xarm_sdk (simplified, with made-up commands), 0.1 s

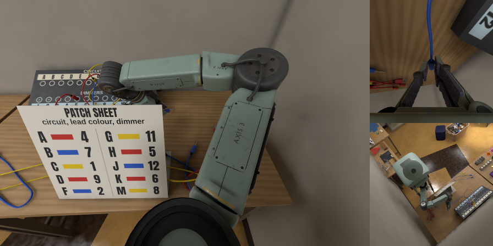R 694 80 907, 39 -41 -82, 90 35 25, 15. Base. Head -2 47. Camera 236 -2 1312, 68 -2 -73, -3 -100 0
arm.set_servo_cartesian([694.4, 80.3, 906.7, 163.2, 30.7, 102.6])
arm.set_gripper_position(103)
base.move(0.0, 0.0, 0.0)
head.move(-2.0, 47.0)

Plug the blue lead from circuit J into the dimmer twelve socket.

arm.set_servo_cartesian([690.7, 74.5, 934.8, 171.4, 21.0, 111.0])
arm.set_gripper_position(3)
base.move(0.2, 0.0, 0.0)
